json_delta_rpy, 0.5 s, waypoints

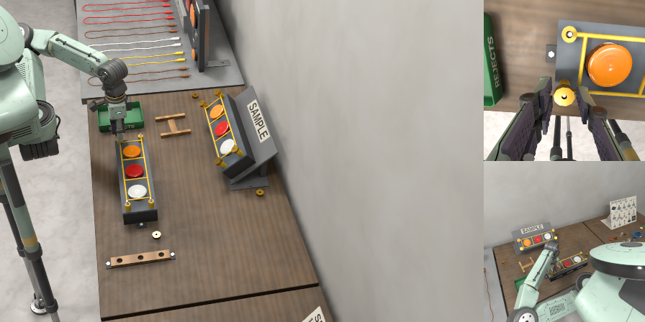R 487 -4 102, -1 0 -100, -28 -96 0, 31. Base. Camera -49 -1414 1423, 43 58 -70, 83 -55 6

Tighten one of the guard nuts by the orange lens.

{"arm": {"position": {"x": 0.0, "y": -0.2, "z": 0.0}, "rotation": {"roll": 0.1, "pitch": 0.0, "yaw": 70.1}}, "base": {"forward": 0.0, "left": -0.1, "turn_left": 0.0}}
